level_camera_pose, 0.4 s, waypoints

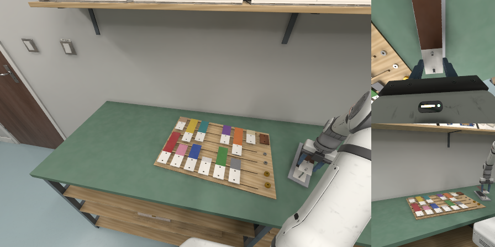R 551 613 427, -1 100 0, 78 1 -63, 49. Base. Camera 698, 0 65 76, 100 0 0
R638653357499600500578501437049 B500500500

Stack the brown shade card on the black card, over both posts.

R638662357500600500578501437038
